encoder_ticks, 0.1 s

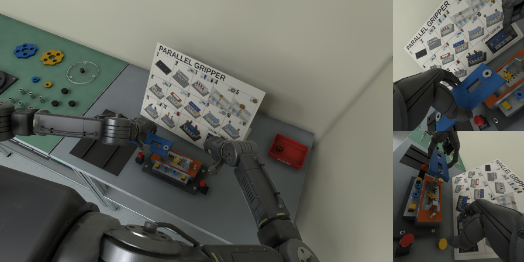R joints 19 52 -42 96 66 -43 -22, 475 -242 108, 0 0 -100, 70 71 0, 24, tips 13 14 104, 13 65 105, 6 37 62, -8 34 55, -18 32 50. L joints 45 19 -83 98 12 -75 75, 467 -22 124, 0 0 -100, -99 15 0, 54, tips 13 -4 105, 20 -71 105, 5 -71 105, -9 -36 47, -18 -35 43. Torso joints 934. Base. Camera 70 -265 876, 53 11 -84, 28 -96 6
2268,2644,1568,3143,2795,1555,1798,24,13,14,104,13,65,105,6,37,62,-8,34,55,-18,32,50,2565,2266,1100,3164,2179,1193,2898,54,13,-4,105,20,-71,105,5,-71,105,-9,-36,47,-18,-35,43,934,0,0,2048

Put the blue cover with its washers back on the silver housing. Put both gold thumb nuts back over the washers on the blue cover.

2218,2646,1609,3156,2655,1576,1996,24,13,14,104,13,65,105,6,37,62,-8,34,54,-18,32,50,2554,2153,1092,3069,2151,1180,2911,40,14,-31,102,20,-58,104,5,-57,102,-9,-36,47,-18,-35,43,934,0,0,2048
